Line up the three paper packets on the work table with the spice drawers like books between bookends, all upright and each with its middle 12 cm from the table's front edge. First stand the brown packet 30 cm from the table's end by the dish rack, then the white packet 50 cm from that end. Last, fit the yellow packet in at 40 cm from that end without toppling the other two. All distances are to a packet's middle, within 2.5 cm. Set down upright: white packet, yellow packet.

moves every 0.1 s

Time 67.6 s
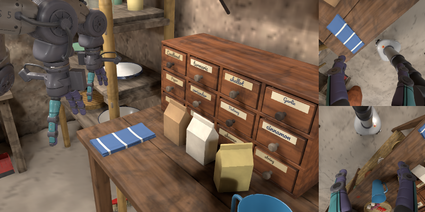C529 R461564354500600500515500599084t500450596i508549597m492549597e424511313 L458578420500600500485500401083t500550596i508451597m492451597e428507383

hold
R500502500 L500502500
R500509500e500509500 L500509500e500509500
R500517500e500518500 L500517500e499518500
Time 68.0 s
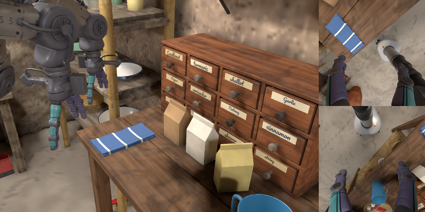C529 R461567354500600500515500599084t500450596i508549597m492549597e424512313 L458581420500600500485500401083t500550596i508451597m492451597e428508383

R500523500e500522500 L500523500e500522500
R499526500e501522500 L499526500e502522501
R499524500e501521500 L499524500e501521501
R500520500e500520500 L500520500e500520500
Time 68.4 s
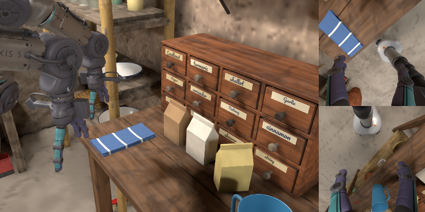C529 R461577354500600500515500599084t500450596i508549597m492549597e424522313 L458592420500600500485500401083t500550596i508451597m492451597e429518383

R500519500e500520500 L500519500e500520500
R500518500e499520500 L500518500e499520499
R500513500e498519500 L500513500e497519498
Re499510500
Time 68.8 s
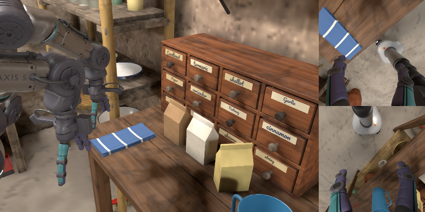C529 R461584354500600500515500599084t500450596i508549597m492549597e424530313 L458599420500600500485500401083t500550596i508451597m492451597e428526383

hold
hold
hold
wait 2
Lt500505498i500495498m500495498
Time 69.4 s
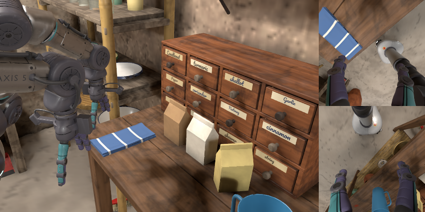C529 R461584354500600500515500599084t500450596i508549597m492549597e424531313 L458599420500600500485500401083t500550596i508451597m492451597e428527383

Lt500513493i500487493m500487493
Lt500519487i500480487m500480487
Lt500518485i500481485m500481485
Lt500513488i500487488m500487488
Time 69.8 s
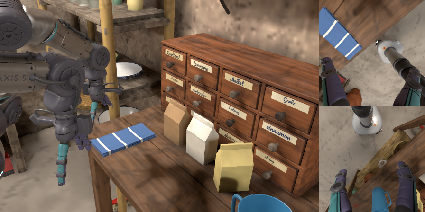C529 R461584354500600500515500599084t500450596i508549597m492549597e424531313 L458599420500600500485500401083t500569583i508432585m492432585e428527383

hold
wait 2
L500500500
L502501502501499499500
L507504507504497498500e504501504
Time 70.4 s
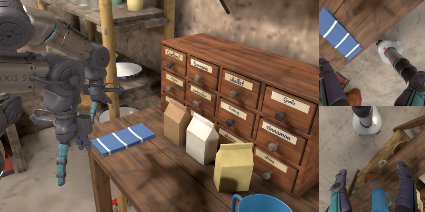C529 R461584354500600500515500599084t500450596i508549597m492549597e424531313 L458599420500600501485501401083t500573579i508430583m492430583e428527383

L513508513507495496500e507501509
L519512519510492493500e510502514
L526514524512489489500e513503517
L532514526513488485500e515505520
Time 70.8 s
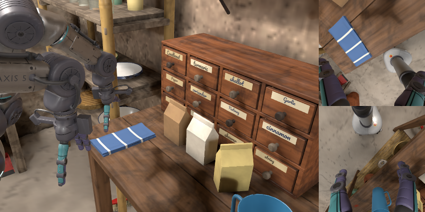C529 R461584354500600500515500599084t500450596i508549597m492549597e424531313 L467604428510598515498516401083t500573578i508430582m492430582e432528389

L537514527513487480500e516507523
L540513526511486476500e517509525
L541510524509486473500e516510526
L541506521506486470500
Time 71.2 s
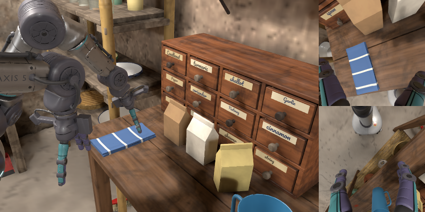C529 R461584354500600500515500599084t500450596i508549597m492549597e424531313 L484609440536586537526528408083t500573578i508429582m492429582e440532400

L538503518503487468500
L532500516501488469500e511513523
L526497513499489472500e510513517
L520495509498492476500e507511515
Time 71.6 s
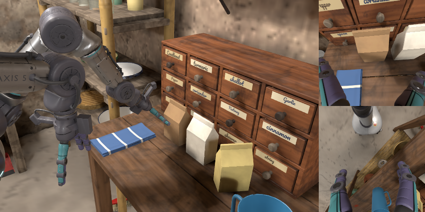C529 R461584354500600500515500599084t500450596i508549597m492549597e424531313 L499609448562562548553512416083t500573578i508429582m492429582e444538410

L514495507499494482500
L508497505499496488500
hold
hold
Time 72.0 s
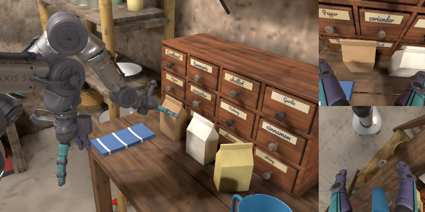C529 R461584354500600500515500599084t500450596i508549597m492549597e424531313 L503608450570550551559500419083t500573578i508429582m492429582e446540414

hold
hold
L502503511500499500500t500498503i500501501m500501501
L505507521t500494506i500504504m500504504
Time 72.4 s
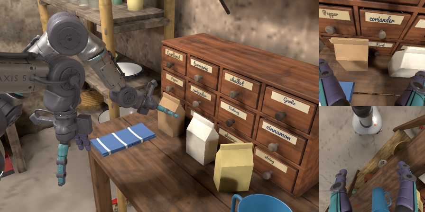C529 R461584354500600500515500599084t500450596i508549597m492549597e424531313 L503608451570550551559500419083t500573579i508429582m492429582e446541415

L506509525500498500500t500491508i500508506m500508506
L506509525t500490508i500509506m500509506
L507509522500498500500t500492507i500506504m500506504
L507508518t500494505i500502501m500502501
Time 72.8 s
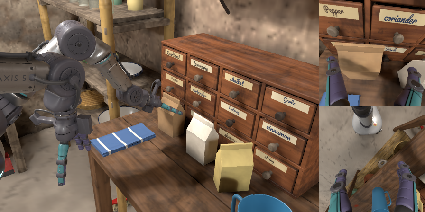C529 R461584354500600500515500599084t500450596i508549597m492549597e424531313 L506613463568550553562500421083t500563588i508439591m492439591e448547422

L507507513t500493505i500488489m500488489
L506506509
Lt500483508i500493494m500492494
L501500501t500498501i500494494m500494494
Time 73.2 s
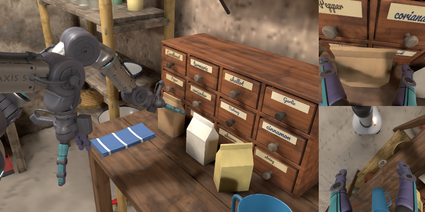C529 R461584354500600500515500599084t500450596i508549597m492549597e424531313 L509615467568550554562500422083t500555594i508431584m492431584e449551425

Li500500499m500501500
Li500503502m500504503
Li500508505m500509506
Li500506504m500510507
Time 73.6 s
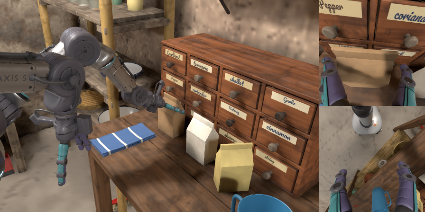C529 R461584354500600500515500599084t500450596i508549597m492549597e424531313 L509615467568550554562500422083t500555593i508434587m492433585e449551425

Li500504501m500511507
Li500494495m500505504
Li500489490m500505503
Lt500488505i500497498m500508504
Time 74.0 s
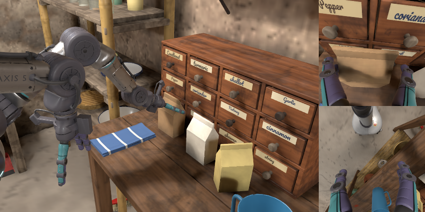C529 R461584354500600500515500599084t500450596i508549597m492549597e424531313 L509615467568550554562500422083t500555593i508434586m492442592e449551425

Lt500472507i500510507m500520507
Lt500502499i500501500m500502501
Li500501500m500499500
Li500501499
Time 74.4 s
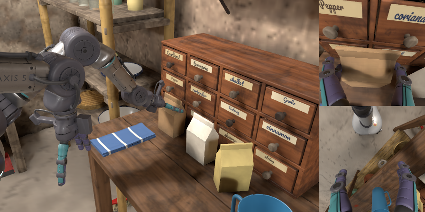C529 R461584354500600500515500599084t500450596i508549597m492549597e424531313 L508615467568550554562500422083t500544598i508437589m492447594e449551425

Li500506504m500499500
R499500499 L499499499t500499500i500501500m500501500
R499500494 L493495494t500502499i500506505
R498500488 L486489488
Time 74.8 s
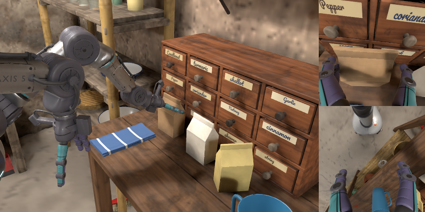C529 R460584353500600500515500599084t500450596i508549597m492549597e424531312 L507614466568550553562500422083t500554593i508439589m492444593e448549424

R496499480 L482485484
R495499473 L482485483501499500500i500503502
R495500469 L484489490m500499500
R495500469 L488493500500499500500i500501500
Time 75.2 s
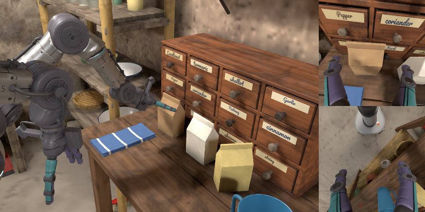C529 R459584342500600500515500599084t500450596i508549597m492549597e421529303 L500608460567550554563501422083t500557592i508444593m492445593e444541421

R495499477 L495499507e497499503
R496500484 L501503510e502504505
R498500491 L502503508e502504505
hold
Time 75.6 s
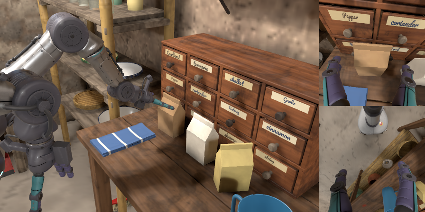C529 R457584334500600500515500599084t500450596i508549597m492549597e418528297 L499609463567550555563500422083t500557592i508444593m492444593e443542423

L500500500
hold
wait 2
L507505505t500499501i500501501m500501501
L514510510500499500500
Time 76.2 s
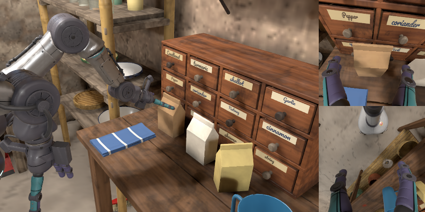C529 R457584334500600500515500599084t500450596i508549597m492549597e418528297 L500610464567550555563500422083t500557592i508444593m492444593e444543423

L515511511
L513509510t500499500i500501500
L510507509m500501500
L508506507
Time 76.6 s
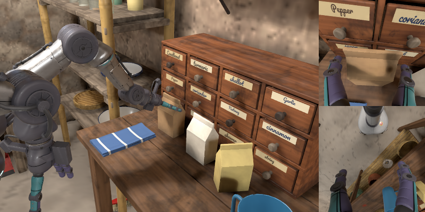C529 R457584334500600500515500599084t500450596i508549597m492549597e418528297 L506614469567550555564500423083t500555593i508446594m492445594e448550425

L505503503
L501501501
hold
hold
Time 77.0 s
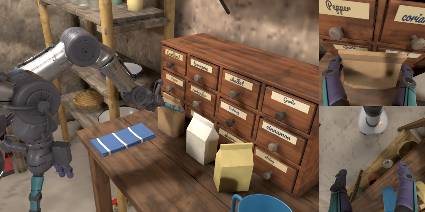C529 R457584334500600500515500599084t500450596i508549597m492549597e418528297 L507615470567550555564500423083t500555593i508446594m492446594e449551426

L501500501t500498501i500501501m500501501
Lt500494503i500504503m500504503
Lt500491503i500508503m500508503
L500500500t500489502i500511502m500511502
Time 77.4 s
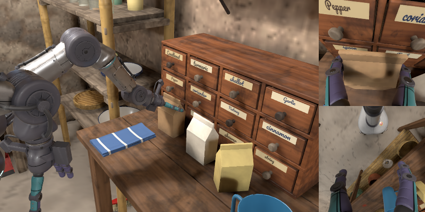C529 R457584334500600500515500599084t500450596i508549597m492549597e418528297 L508615470567550555564500423083t500551595i508448595m492448596e449552426

Lt500491501i500513501m500512501
Li500510500m500510500
Lt500494501m500506501
Lt500501501i500507501m500507501
Lt500498501i500505501m500504501
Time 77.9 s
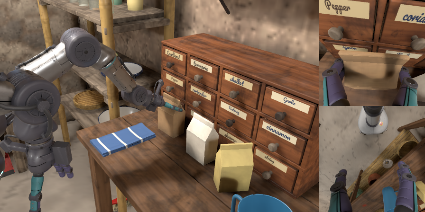C529 R457584334500600500515500599084t500450596i508549597m492549597e418528297 L508615470567550555564500423077t500545595i508458596m492457596e449552426

Lt500496502i500506502m500506502
Lm500506501
L500499500
L500496499
L499492499
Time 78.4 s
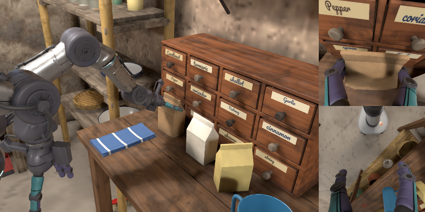C529 R457584334500600500515500599084t500450596i508549597m492549597e418528297 L508615470567550555564500423076t500546596i508460597m492459596e449551426

L495488497t500495501
L492485495
L491485493
L490488493
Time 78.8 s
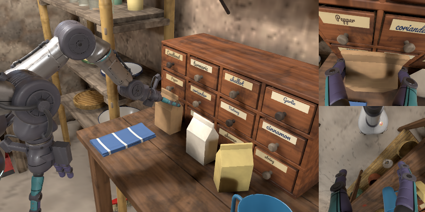C529 R457584334500600500515500599084t500450596i508549597m492549597e418528297 L506610468567550555564500423075t500546596i508460597m492459596e446546424

L493493495i500505500
hold
Lm500505501
Lt500495501
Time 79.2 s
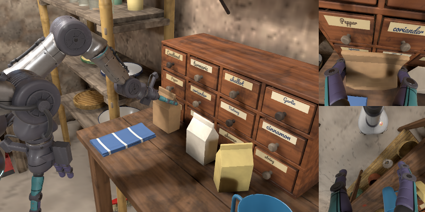C529 R457584334500600500515500599084t500450596i508549597m492549597e418528297 L503608467567550555564500423074t500545596i508461597m492459596e445544423

L499499498m500505501
L496500485500503500500
L494500471500506500500t500495501
L492502461500509500500i500505501
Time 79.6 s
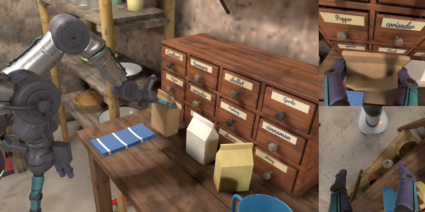C529 R457584334500600500515500599084t500450596i508549597m492549597e418528297 L502608460569550552560500420073t500545596i508461596m492459597e444542421

L491505456499511500500m500505501e497492491
L492506458499515500500e496495497
L493505464500518500500
L494503473500518499500
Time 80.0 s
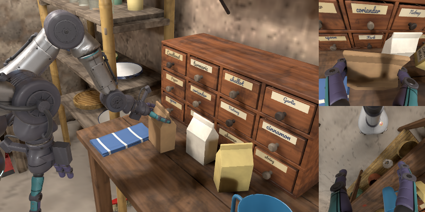C529 R457584334500600500515500599084t500450596i508549597m492549597e418528297 L500610444577550538545500411073t500545596i508462597m492460597e442539420

L495501481500518500500
L496500486499519500500
L496500489499519500500
L496500491500518500500
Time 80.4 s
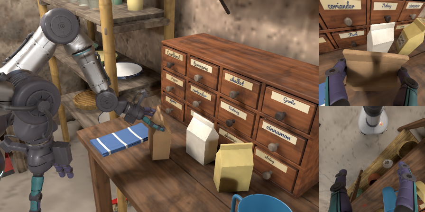C529 R457584334500600500515500599084t500450596i508549597m492549597e418528297 L498611435586550512514499401073t500545596i508462597m492460597e436540430

L496500493500518500500
L496499494500519500500e483508522
L496499494500519500500e486507517
L496499494500518500500e488508514
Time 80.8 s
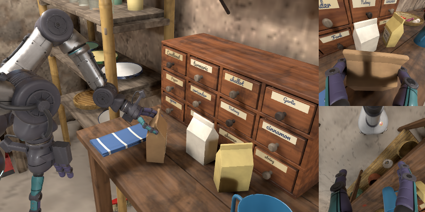C529 R457584334500600500515500599084t500450596i508549597m492549597e418528297 L496611431586550487486499401073t500545596i508462597m492460597e429543439

L496498495500518500500e490508512
L496498496500519500500e495505507
L496499496500519500500e506500497
L496501495500519500500e516497488
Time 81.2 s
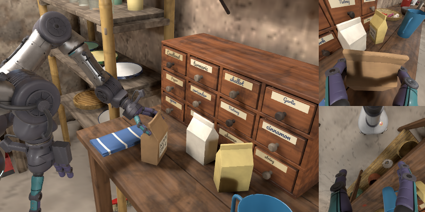C529 R457584334500600500515500599084t500450596i508549597m492549597e418528297 L495611429579550465460499408073t500545596i508462597m492460597e427545441

L496501494500519500500e517499487
L496501495500519501500
L495501496500519501500
L496502496500518500500
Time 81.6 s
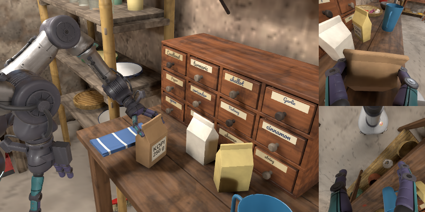C529 R457584334500600500515500599084t500450596i508549597m492549597e418528297 L493612427567550446438498422073t500545596i508462597m492460597e434546437

L497503496500517500500
L498503497499515500500
L498504498499511500500
L499505499500506500500
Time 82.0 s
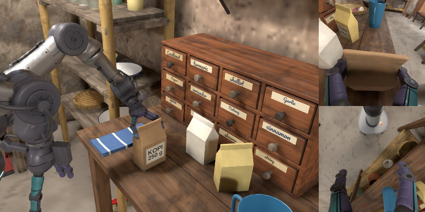C529 R457584334500600500515500599084t500450596i508549597m492549597e418528297 L492614425551550430420497440073t500545596i508462597m492460597e438550437

L500505500
L500503500500501500500
hold
L500501500
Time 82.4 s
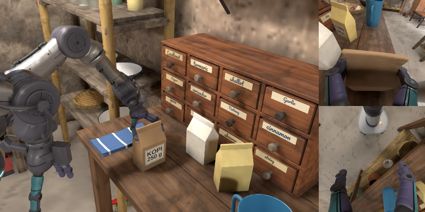C529 R457584334500600500515500599084t500450596i508549597m492549597e418528297 L492615425549550429418497442072t500545596i508462597m492460597e439552437

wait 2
Lt500500501i500498500m500499500
Lt500508498i500488498m500490498
Lt500512496i500482496m500484496
Lt500512495i500483495m500485495
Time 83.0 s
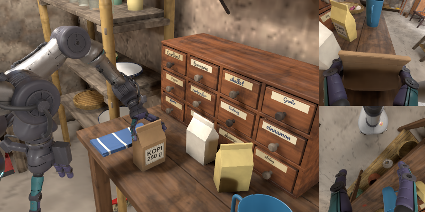C529 R457584334500600500515500599084t500450596i508549597m492549597e418528297 L492615425549550429419497442083t500553593i508449595m492449595e439552437

Lt500509495i500490496
Lt500504498m500496498
Lt500501500
Lt500499501
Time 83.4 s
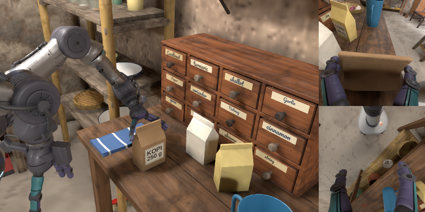C529 R457584334500600500515500599084t500450596i508549597m492549597e418528297 L492615425549550429419497442083t500559591i508442592m492443592e439552437

hold
Li500501500
hold
hold
L494493507t500498501i500500501m500502501
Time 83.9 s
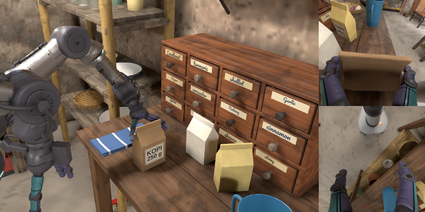C529 R457584334500600500515500599084t500450596i508549597m492549597e418528297 L492615425549550429419497442083t500558591i508443592m492442592e439552437

L489485515500499500500t500497502i500501501
L490479517500493500500t500496502m500503501e483484503
L493477516500487500500t500499500m500499500e481480500
L500478512500484500500t500501499m500500501e488480491
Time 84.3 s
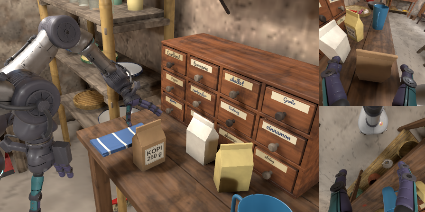C529 R457584334500600500515500599084t500450596i508549597m492549597e418528297 L488607432556550434425497434083t500555593i508444593m492445593e433545437

L507480507499482500500t500502499e497482484
L513484502499482500500m500501500e502485481
L516488499499483500500m500501500e505488481
L517492496499482500500
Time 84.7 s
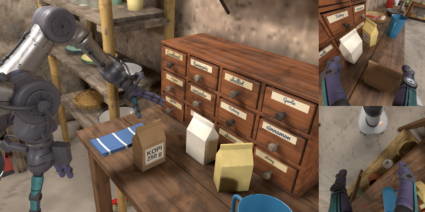C529 R457584334500600500515500599084t500450596i508549597m492549597e418528297 L494600434573549453448496415083t500557592i508444593m492445593e433539430

L517494495499482500500
L517496494500483500500
L517499493500483501500
L516501493500482501500
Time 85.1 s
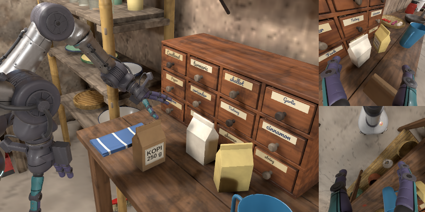C529 R457584334500600500515500599084t500450596i508549597m492549597e418528297 L502599432583550474473496404083t500557592i508444593m492444593e435536424

L515502493500482500500
L514503493500482500500
L514504493501482501500
L513505493501482501500
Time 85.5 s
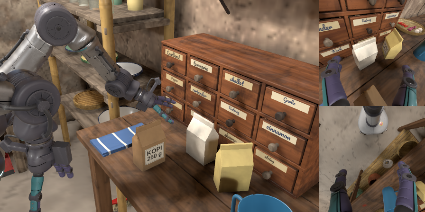C529 R457584334500600500515500599084t500450596i508549597m492549597e418528297 L508600429586551498500497400083t500557592i508444593m492444593e440535415

L513505493501482500500
L513506494501482500500
L512506495501482500500
L512507496501482500500
